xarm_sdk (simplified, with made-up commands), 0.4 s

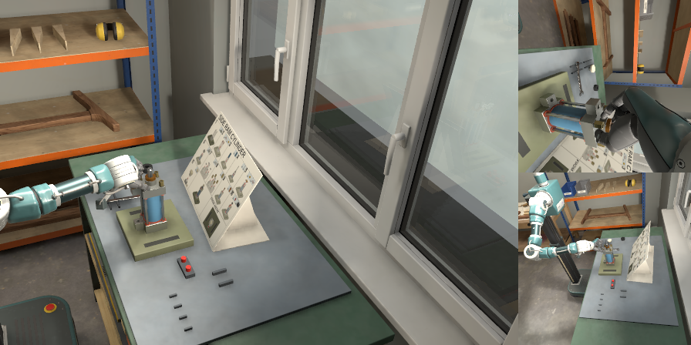R 464 -238 1003, 64 22 -73, -33 95 0, 11, tips 14 28 124, 16 65 127, 6 44 74, -10 40 66, -22 39 59. Base. Camera 205 -1514 1920, 37 74 -56, 91 -41 6
arm.set_servo_cartesian([464.4, -237.6, 1003.4, 179.8, 43.1, -161.0])
arm.set_gripper_position(100)
arm.move_thumb(14.5, 28.3, 123.7)
arm.move_index(15.5, 65.3, 126.6)
arm.move_middle(6.5, 43.7, 73.7)
arm.move_ring(-9.7, 40.2, 66.3)
arm.move_little(-21.6, 39.3, 59.2)
base.move(0.0, 0.0, 0.0)

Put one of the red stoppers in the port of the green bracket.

arm.set_servo_cartesian([464.8, -238.1, 1014.8, 179.9, 43.0, -161.0])
arm.set_gripper_position(103)
arm.move_thumb(14.8, 28.1, 123.6)
arm.move_index(15.4, 65.4, 126.6)
arm.move_middle(6.4, 43.7, 74.0)
arm.move_ring(-9.7, 40.2, 66.5)
arm.move_little(-21.3, 39.3, 58.8)
